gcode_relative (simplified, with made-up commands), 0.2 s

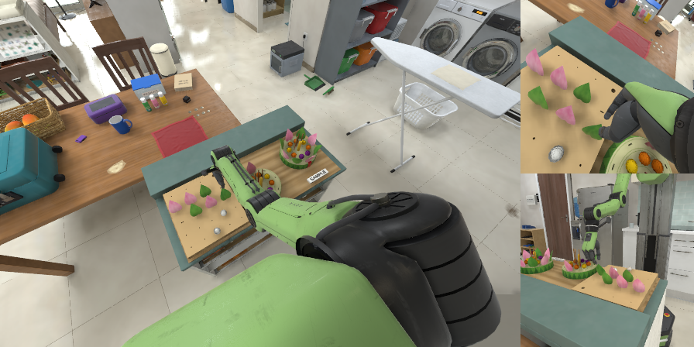R 567 -72 134, -36 6 -93, 93 11 -35, 8, tips 15 31 124, 15 63 126, 6 43 74, -10 40 66. Base. Head -28 58. Camera 111 -32 897, 47 -25 -85, -47 -88 0

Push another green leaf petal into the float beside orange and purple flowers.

G91 G1 X1.1 Y1.1 Z-2.0 A0.3 B0.0 C-1.4 S7.8
